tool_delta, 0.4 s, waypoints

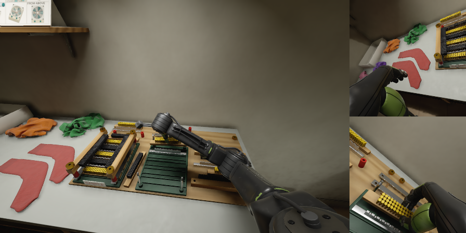R -35 472 525, 7 99 10, 12 -10 99, 16, tips 15 31 124, 24 62 126, 6 62 125, -10 43 56, -22 42 51. L -475 327 157, 0 100 0, 50 0 -87, 96, tips 15 12 123, 21 -106 124, 4 -106 125, -13 -107 122, -28 -104 102. Base. Camera 590, 0 54 84, 100 0 0

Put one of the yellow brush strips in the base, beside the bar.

R500498525499503499485t502514495i498491497m500494497r500500501l500500500 L500500500 B500500500
